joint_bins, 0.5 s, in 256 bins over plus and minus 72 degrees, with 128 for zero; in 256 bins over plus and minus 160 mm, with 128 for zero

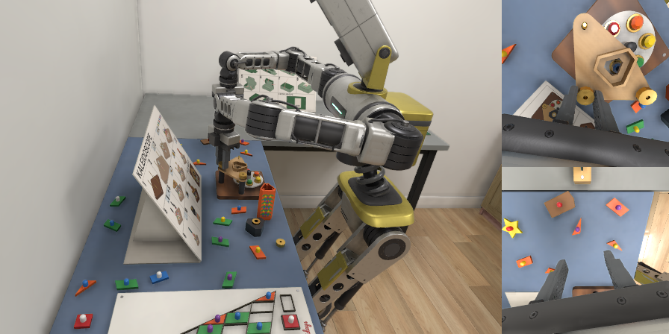R joints 91 81 -88 108 -89 92 -76, 379 -400 152, -1 0 -100, -97 -23 0, 56. L joints 94 -14 -105 67 -80 77 111, 407 -139 91, 0 0 -100, -53 85 0, 24. Torso joints 374. Base. Camera 489 899 675, -15 -86 -49, -99 12 9

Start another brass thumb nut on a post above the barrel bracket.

128 128 128 128 128 128 128 130 126 129 131 128 124 130 45 45 128 128 128 128
